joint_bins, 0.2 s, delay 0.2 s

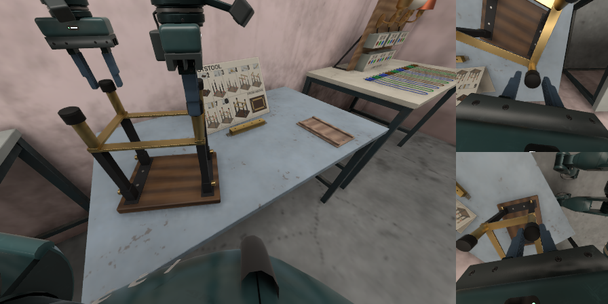R joints 137 -9 -107 66 142 -91 143, 383 114 309, 0 0 -100, -96 -27 0, 30. L joints 128 53 -102 78 108 -113 -131, 467 366 314, 0 0 -100, -40 92 0, 43. Torso joints 225. Base. Head 8 42. Camera 112 12 440, 74 10 -67, 14 -99 0

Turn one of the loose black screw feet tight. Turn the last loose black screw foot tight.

128 128 128 129 128 129 129 105 127 128 128 126 130 127 134 91 128 128 128 128 128 128
